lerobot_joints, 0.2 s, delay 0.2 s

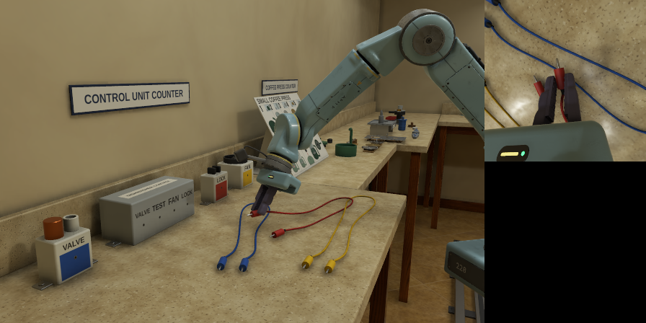R joints 8 38 -20 99 55 47 74, 646 -145 50, 50 25 -83, 36 -93 -6, 12. Torso joints 462. Camera 867 686 336, -21 -95 -21, -98 22 0
{"j1.pos": 7.6, "j2.pos": 38.2, "j3.pos": -20.1, "j4.pos": 99.1, "j5.pos": 55.0, "j6.pos": 46.5, "j7.pos": 74.3, "grip.pos": 17, "t1.pos": 462.0}

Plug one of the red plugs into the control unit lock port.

{"j1.pos": 3.5, "j2.pos": 39.5, "j3.pos": -26.3, "j4.pos": 95.3, "j5.pos": 56.6, "j6.pos": 45.5, "j7.pos": 92.7, "grip.pos": 0, "t1.pos": 462.0}
